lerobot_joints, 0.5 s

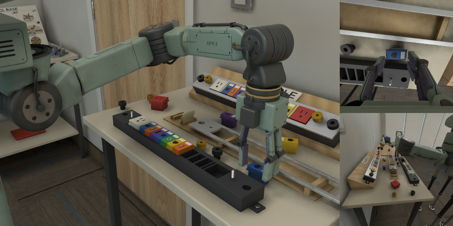R joints -7 100 79 104 -102 -98 75, 562 -346 49, 0 0 -100, 10 -99 0, 54. Torso joints 612. Base. Camera 51 -738 438, 55 73 -40, 80 -61 -2
{"j1.pos": -7.4, "j2.pos": 99.6, "j3.pos": 79.1, "j4.pos": 104.4, "j5.pos": -102.1, "j6.pos": -97.9, "j7.pos": 75.3, "grip.pos": 45, "t1.pos": 612.5, "forward.pos": 0.0, "left.pos": 0.0, "turn_left.pos": 0.0}

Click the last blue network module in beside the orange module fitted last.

{"j1.pos": -7.6, "j2.pos": 99.5, "j3.pos": 80.0, "j4.pos": 104.8, "j5.pos": -101.7, "j6.pos": -97.0, "j7.pos": 75.3, "grip.pos": 28, "t1.pos": 613.5, "forward.pos": -0.1, "left.pos": 0.0, "turn_left.pos": 0.0}
